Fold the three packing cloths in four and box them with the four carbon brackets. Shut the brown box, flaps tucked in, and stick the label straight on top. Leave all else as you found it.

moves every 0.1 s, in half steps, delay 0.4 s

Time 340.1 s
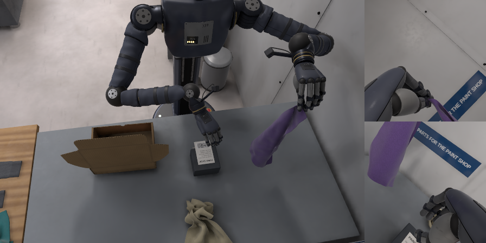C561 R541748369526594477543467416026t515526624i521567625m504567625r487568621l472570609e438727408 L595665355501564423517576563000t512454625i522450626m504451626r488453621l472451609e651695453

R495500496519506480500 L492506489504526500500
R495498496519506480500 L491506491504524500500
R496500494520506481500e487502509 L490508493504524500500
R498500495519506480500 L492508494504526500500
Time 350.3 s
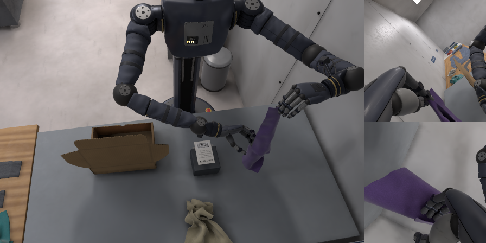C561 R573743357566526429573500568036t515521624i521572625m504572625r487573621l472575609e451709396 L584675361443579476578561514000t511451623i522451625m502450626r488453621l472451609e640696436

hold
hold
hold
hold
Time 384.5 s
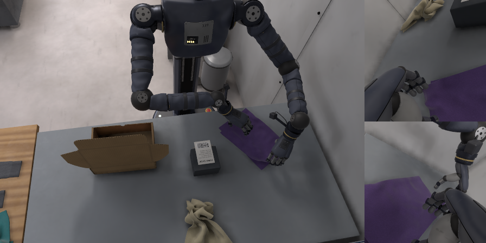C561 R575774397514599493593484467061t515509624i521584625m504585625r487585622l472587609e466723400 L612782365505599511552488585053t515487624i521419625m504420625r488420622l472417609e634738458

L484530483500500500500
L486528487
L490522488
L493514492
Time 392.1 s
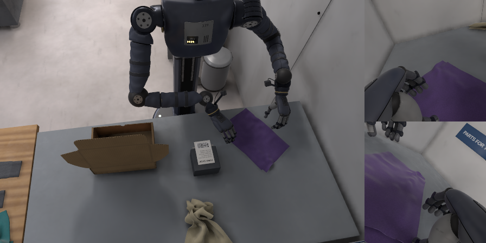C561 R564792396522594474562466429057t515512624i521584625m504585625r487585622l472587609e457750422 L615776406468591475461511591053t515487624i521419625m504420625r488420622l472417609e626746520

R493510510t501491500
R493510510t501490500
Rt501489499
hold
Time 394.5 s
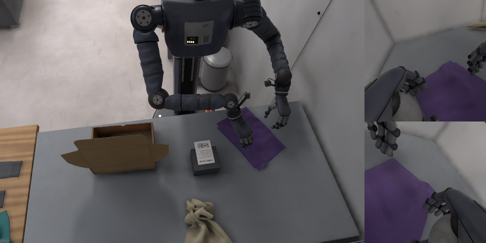C561 R580784388504600495564494423061t515509624i521584625m504585625r487585622l472587609e482738411 L615776406468591475461511591053t515487624i521419625m504420625r488420622l472417609e626747520

hold
hold
R500506500500502500500
R497512501e498494495
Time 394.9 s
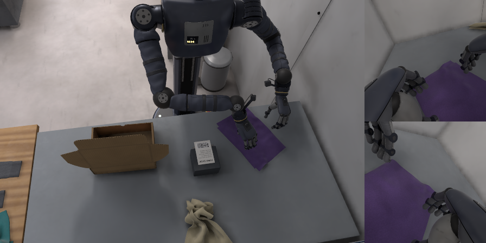C561 R584783386500600500564500423061t515509624i521584625m504585625r487585622l472587609e487734410 L615776406468591475461511591053t515487624i521419625m504420625r488420622l472417609e626746520

R494518504500502500500e497492492
R491522505500504500500e495496496
R493528505500504500500e498506504
R494534504500504500500e498512508
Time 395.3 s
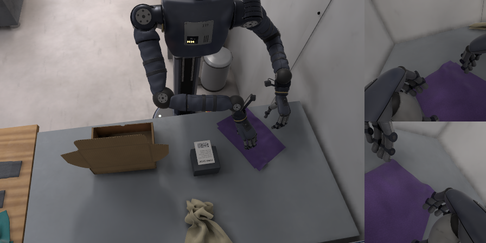C561 R584783386500600500564500423061t515509624i521584625m504585625r487585622l472587609e487734410 L615776406468591475461511591053t515487624i521419625m504420625r488420622l472417609e626746520

R496532503
R499528502
R499522502
R500516500
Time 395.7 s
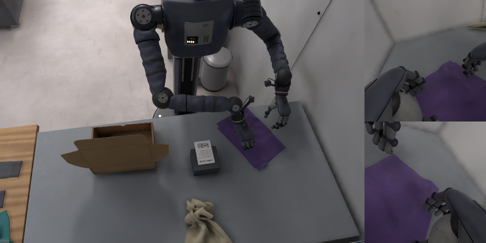C561 R582788387500600500562500421061t515509624i521584625m504585625r487585622l472587609e486733409 L615776406468591475461511591053t515487624i521419625m504420625r488420622l472417609e626746520

hold
hold
hold
Ri500501500
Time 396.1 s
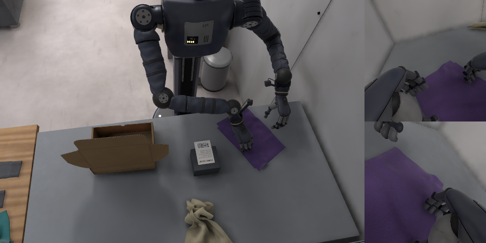C561 R582794387500600500561500421061t515509624i521584625m504585625r487585622l472587609e486736411 L615776406468591475461511591053t515487624i521419625m504420625r488420622l472417609e626746520

R497506501
Rt500501501
R500508500m500501501
R500508500
Rt500501500
Rt500500499m500500501r500498500l500498500
Rt500504500i500497500m500499500r500494500l500494500
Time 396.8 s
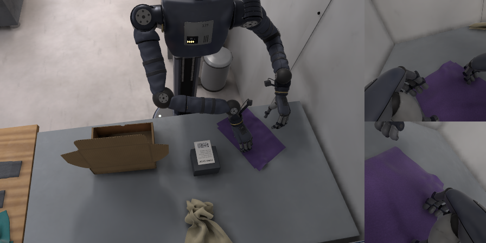C561 R582795387500600499561499421061t515509624i521584625m504584625r487585622l472587609e486736411 L615776406468591475461511591053t515487624i521419625m504420625r488420622l472417609e626746520

Rt501507500i500495500m500497500l500494500
Rt501506500r500495500l500495500
Rt501504500r500497500
Rm500497500r500497500l500497500
Rr500497500
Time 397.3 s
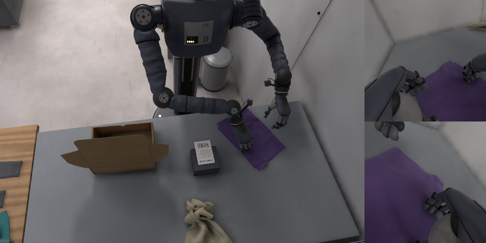C561 R582795387500600499561499421059t515510624i521583625m504584625r487581622l472583609e486736411 L615776406468591475461511591053t515487624i521419625m504420625r488420622l472417609e626746520

Rt500501500l500498500
Rt500507500i500496500m500497500
R498506499t501519498i500490499m500494500r500499500l500499500
Rt502531493i500483497m500491498r500499500l500499500
R498508499t503533490i500481496m501488498r500496500l500496500
Rt502524491i500483496m500488498r500493500l500493500
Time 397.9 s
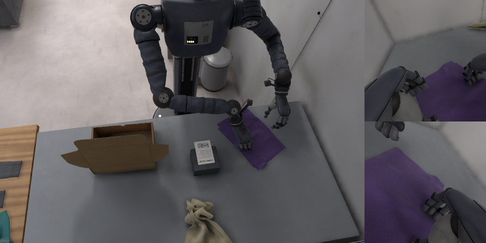C561 R582795387500600500561500421053t515512624i521580625m504581625r488575622l472577609e486736411 L615776406468591475461511591053t515487624i521419625m504420625r488420622l472417609e626746520

R497504501t501513495i500488497m500490499r500491500l500491500
R497504501t501507498i500490498m500493500r500492500l500492500
R497506501t501509497i499489497m500493499r500493500l500493500
Rt501510496i499488497m500494499r500495500l500495500
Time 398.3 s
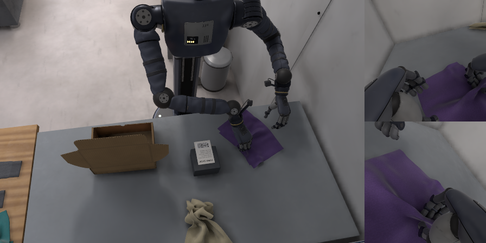C561 R582795387500600500561500421006t517544617i521562622m504569623r488573622l472575609e486736411 L615776406468591475461511591053t515487624i521419625m504420625r488420622l472417609e626746520

R497508501t501512495i499487496m500493499r500495500l500495500
Ri500486496
Rt501514494i500485495m501493498r500497500l500497500
Rm501493498r500497500l500497500
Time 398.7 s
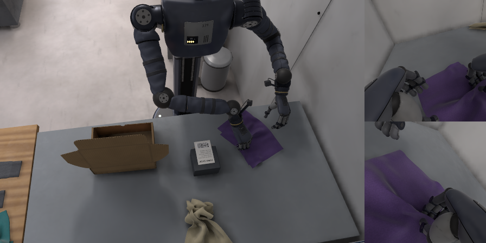C561 R582795387500600499561499421000t517546618i521560623m504562623r488564622l472566609e486736411 L615776406468591475461511591053t515487624i521419625m504420625r488420622l472417609e626746520

Rt501515493i499484494
Rt501516493m500492497r500498500l501498500
Rr500498500
R498508499i499483494m500492497l500498500
Rt502517492m500491497
hold
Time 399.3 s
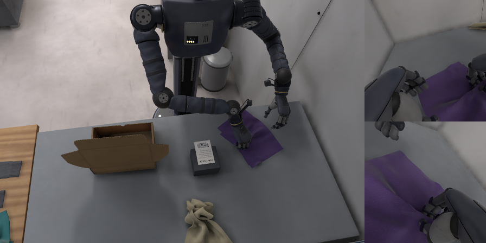C561 R582795387501600499561499421000t517546619i521560624m505560624r488557622l472558609e486736411 L615776406468591475461511591053t515487624i521419625m504420625r488420622l472417609e626746520

Ri500482493r500499500l500499500
Rt502518491m501491496r500498500
R496508498
Rt502519491
Ri500481493
Rl500499500
Rm500490496
Rt501520490r500499499
Ri498481492l500499500
Rm501490496r500499500
Ri497480492
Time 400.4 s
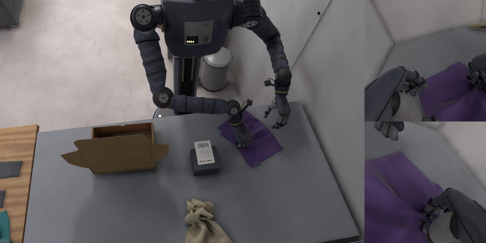C561 R582795387501600499561499421000t518545620i522559626m504558625r488553622l472555609e486736411 L615776406468591475461511591053t515487624i521419625m504420625r488420622l472417609e626746520

hold
Rr500499500
Rt502521490l500499500
Rm501491496
hold
R494508499502500496500t503521489 L498502499503498499500
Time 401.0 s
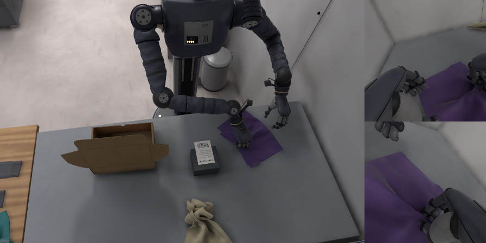C561 R582795387501600499561499421000t517545620i519559626m504557625r488552622l472554609e486736411 L615776406468591475461511591053t515487624i521419625m504420625r488420622l472417609e626746520

R495508497502500492500i502479491m501490495r500499500 L496506498504498497500
R495506497503498488500 L495508497504498495500
R494504499503496484500m501490496 L494510499507498495500
R494504499503496481500i497479491 L493512501508496493500
R496500500503496479500 L491514500508496493500
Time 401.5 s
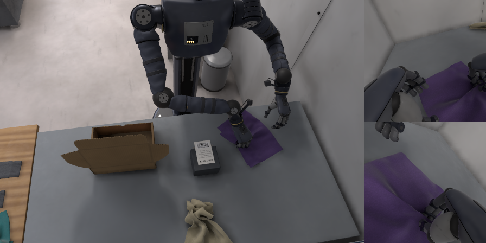C561 R582795388502600500561499421000t516546621i518560626m503557625r488551622l472553609e486736411 L615776406468592476461511591053t515487624i521419625m504420625r488420622l472417609e626747520

R496500500504496478500t499522489l501499500 L491514500508496493500
R496500500502496477500 L492514498509496491500
R496500498502496477500i493480492 L494514499509496491500
R496500498503496479500t499522489i493479492m500494497r500499500l500499500 L492516498511496492500
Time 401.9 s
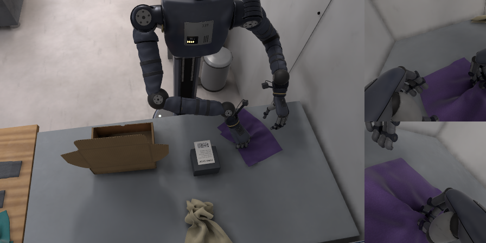C561 R582795387511599501562494422000t520546621i525559626m504554624r488550622l472553609e480739412 L614778406472594479460508591053t515487624i521419625m504420625r488420622l472417609e625748518

R496500498503496486500 L492518498512494488500
R497502501501496489500i495478491l500499500 L490518497511492486500
R497502501500498491500t500522488i493478491m501493497l500499500 L490520497511490486500
R497502501502498492500t501522488i495477490l500499500 L490520497512490484500
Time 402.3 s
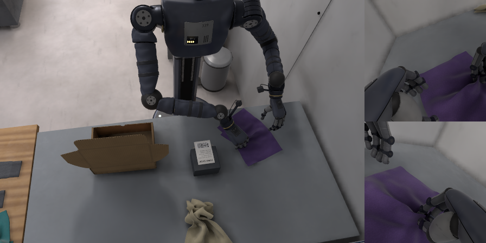C561 R582794387527596503563485424000t520547621i527559626m504552624r488549621l473552609e472742413 L612781406478596484457506590053t515487624i521419625m504420625r488420622l472417609e623751515

R500502500502498492500i501475490 L492520498512490484500
R500502500501498494500t502522488 L493524496510494489500
Rr500500501 L496530498
Rl500499500 L498528499501498498500
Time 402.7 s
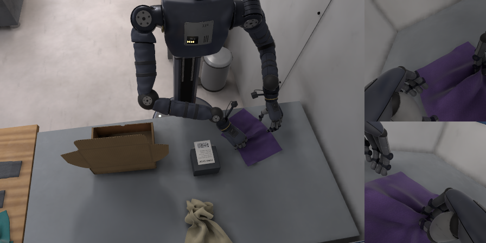C561 R581794387537593505563479426000t517547621i519560627m503552624r488548621l473551609e469744414 L611785406488599492452502588053t515487624i521419625m504420625r488420622l472417609e620755510

L499522502
L499514502
L500506500
L501502498
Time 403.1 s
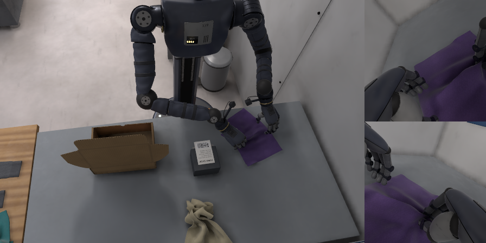C561 R581794387540591506563477426000t518547621i518560627m503551624r488547621l472551609e467744415 L610790406496600498448500585053t515487624i521419625m504420625r488420622l472417609e616758506

hold
hold
hold
hold
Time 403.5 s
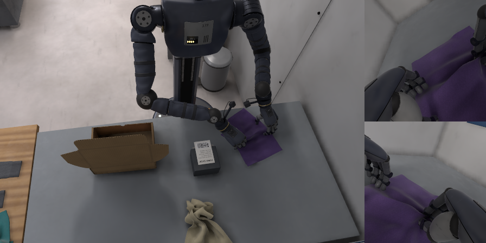C561 R582793387540591506564477426000t518547621i518560627m503551624r488547621l472550609e467744415 L610794406497600498447500585053t515487624i521419625m504420625r488420622l472417609e615758507

hold
L502500501
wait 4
L500502500
L500504500
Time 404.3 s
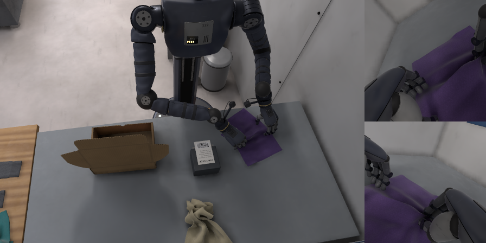C561 R582793387540591506564477426000t518547621i518560627m503551624r488547621l472550609e467744415 L610794406497600498447500585053t515487624i521419625m504420625r488420622l472417609e615758507

hold
L501502498
L501502498
L498504499
hold
L500502500
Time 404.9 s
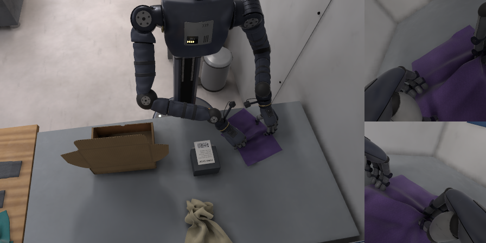C561 R582793387540591506564477426000t518547621i518560627m503551624r488547621l472550609e467744415 L610794406497600498447500585053t515487624i521419625m504420625r488420622l472417609e615758507

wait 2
L500502500t500498500i500502500m501502500r500502500l500501500
Lt500495500i500505500m500505500r500505500l500504500
L500504500m500505500r500505500
Lt500495500i500505500m500505500r500505500l500504500
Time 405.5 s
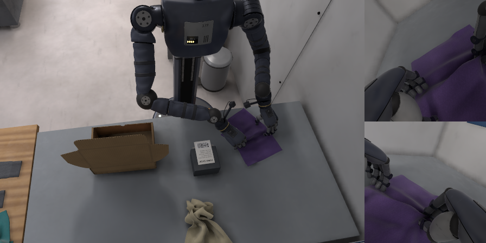C561 R582793387540591506564477426000t518547621i518560627m503551624r488547621l472550609e467744415 L610795406497600498447500585053t515487624i521419625m504420625r488420622l472417609e615759507

L500506500t500496500i500505500m500505500r500505500l501504500
Li500505500m500505500r500505500l501504500
Lt500496500i500505500m500505500r500505500l500504500
Li500505500m500504500r500505500l500504500
L500506500t500496500i500505500m500504500r500505500l500504500
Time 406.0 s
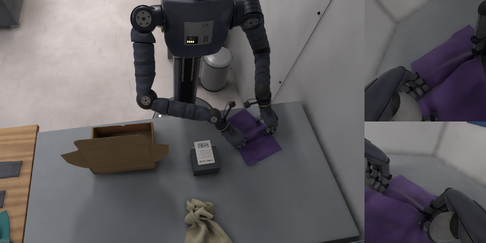C561 R581793387540591506564477426000t518547621i518560627m503551624r488547621l472550609e467744415 L610795406497600498447501585042t515482624i521425625m504425625r488425622l472422609e615759507

Lt500496500i500505500m500504500r500505500l500505500
Lt500495500i500505500m500504500r500506500l500505500
Lt500495500i500505500m500504501r500506500l500505500
Lt500495500i500506500m500504501r500506500l500506500
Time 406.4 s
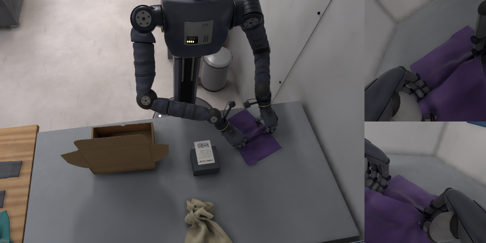C561 R581793387540591506564477426000t518547621i518560627m503551624r488547621l472550609e467744415 L610795406497600498447501585034t515480624i521431625m504431625r488432622l472427609e615759507

Lt500495500i500506500m500504500r500506500l500506500
Lt500495500i500506500m500505500r500506500l500506500
Lt500494500i500507500m500505500r500506500l500506500
Lt500494500i500507499m500505500r500506500l500506500
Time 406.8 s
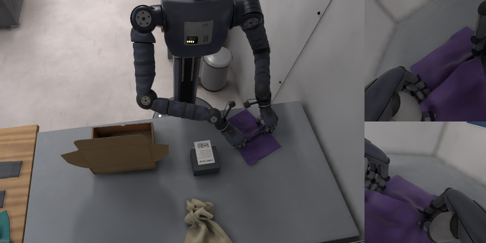C561 R581793387540591506564477426000t518547621i518560627m503551624r488547621l472550609e467744415 L610795406497600498447501585025t515476624i521436626m504436625r488439622l472433610e615759507

Lt500493500i500508499m500505500r500506500l500506500
L499506502t500493499i500507499m500505500r500506500l500506500
R501504498 Lt500496499i500506499m500505500l500506500
Lt500498499i500506499m500506500l501506500
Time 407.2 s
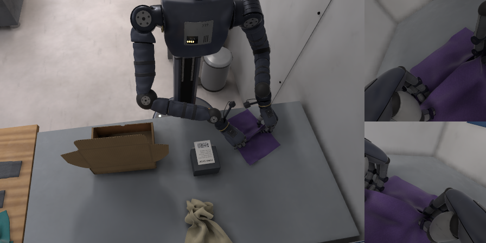C561 R581793387540591506564477426000t518547621i518560627m503551624r488547621l472550609e467744415 L610795406497600497447501585015t515471625i521442626m504441625r488446622l472441610e615759507

Lm500506500
Lt500495499i500503499m500501499
Lt502481495i499508497m500503498
Lt503469488i498513494m501506496
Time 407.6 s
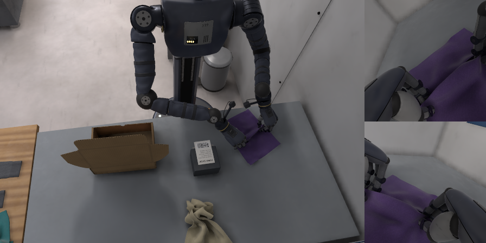C561 R582793387541591506564477426000t518547621i518560627m503551624r488547621l472550609e467744415 L610795406497600498447501585007t515469625i521448626m504445626r487452622l472447610e615759507

Lt504464484i498518492m501508496
Li499519491m501509496
L502506501
Li499520490m500510495
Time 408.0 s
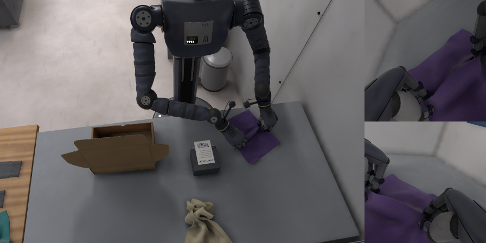C561 R582793387540591506564477426000t518547621i518560627m503551624r488547621l472550609e468744415 L610795406497600498447501585002t515466624i521451625m504449625r488453622l473451610e615759507

Lt504466483
L500508500t504466484
hold
hold
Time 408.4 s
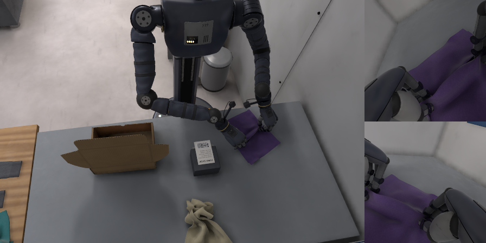C561 R582793387540591506564477426000t518547621i518560627m503551624r488547621l472550609e468744415 L610795406497600498447501585000t515464624i521450626m505449625r488453622l473451610e615759507

hold
hold
L502506501
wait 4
L500508500
hold
hold
hold
L500506500
hold
hold
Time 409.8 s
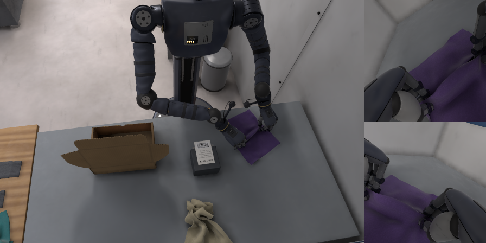C561 R582793387540591506564477426000t518547621i518560627m503551624r488547621l472550609e468744415 L610795406497600497447501585000t515463624i521449626m503449625r488453622l473451610e615759507

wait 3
R501498498 L500500500501502503500
R501492498500502500500 L502492501
R501480498e497490492 L503482499498502504500
R500472500497502501500 L500470500496504505500
R500464500 L499462502495504506500
R500462500497500501500 L499458502495504506500
R500460500496500503500 L499458502495506506500
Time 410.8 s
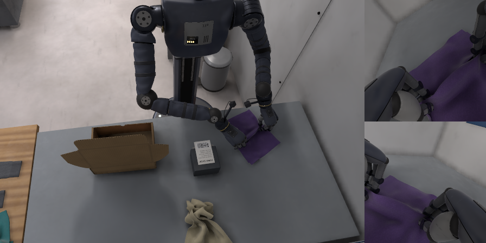C561 R582792387540591506563477426000t518547621i518560627m503551624r488547622l472550609e467744415 L610794406496600498448500586000t515463624i521449626m502449625r488453622l473451610e615758507

R502462501 L502460501495506506500
R502464501499502502500 L502462501496504507500
R502470501499502502500 L500466500496504507500
R500476500 L500474500496504505500
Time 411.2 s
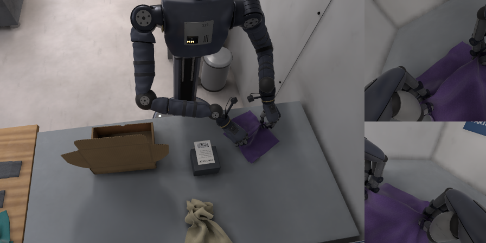C561 R582785387540592504563476426000t518547621i518560627m503551624r488547622l472550609e467742413 L610786406491599494451501587000t515463624i521449626m502449625r488453622l473451610e618757508

R501484498 L499484502
R500492500 L500492500499500502500
hold
L500500500
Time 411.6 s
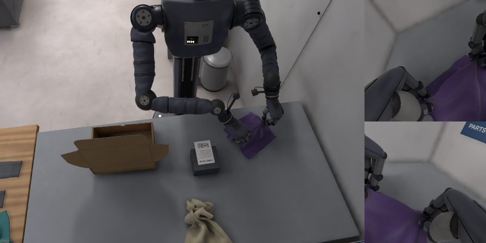C561 R582778387538592502562476426000t518547621i518560627m503551624r488547622l472550609e467739411 L610778406487599492454501589000t515463624i521449626m502449625r488453622l473451610e621754508

R500500500
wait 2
R498492499498502499500e501494494 L501492498500502500500
R498484499 L502484496
R499474497499504502500 L501472494499504502500
R499464497499506502500 L500464491498506504500
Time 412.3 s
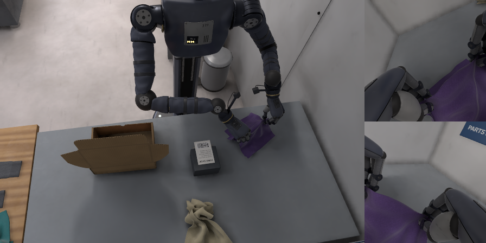C561 R582776387538592502562476426000t518547621i518560627m503551624r488547622l472550609e467739410 L610777406486599491454502589000t515463624i521449626m502449625r488453622l473451610e622754508

R499456497497506501500 L503456488499508502500
R496454494497508501500 L504450487499508502500
R495452491497508501500 L503450481498508504500
R497452488497508501500 L502452477498508504500
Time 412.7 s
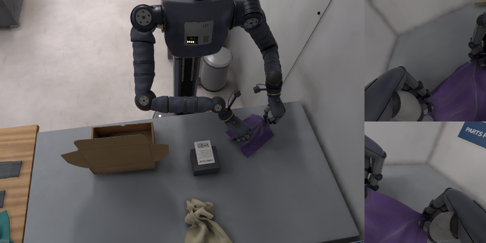C561 R582773387538592501561475425000t518547621i518560627m503551624r488547622l472550609e467737409 L610773406485598491455501590000t515463624i521449626m502449625r488453622l473451610e623753506

R496456485500512500500 L503456470498510504500
R495460482500516500500e512484490 L503460466498514504500
R494462479499518502500e513484491 L502464463498516504500
R495464478497518501500e515486492 L501466461498518504500
